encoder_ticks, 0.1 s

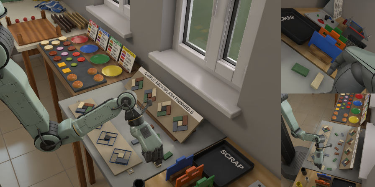R joints 21 8 111 -32 -98 56, 506 -268 46, 6 0 -100, 6 -100 0, 33, tips 19 20 148, 19 92 149, 8 52 89, -13 48 79. Torso joints 669. Base. Camera 51 -879 930, 44 67 -60, 84 -53 1
2285,2144,3315,1679,931,2681,33,19,20,148,19,92,149,8,52,89,-13,48,79,669,0,0,2048

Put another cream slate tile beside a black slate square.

2277,2173,3252,1653,929,2760,33,19,20,148,19,92,149,8,52,89,-13,49,80,669,0,0,2048
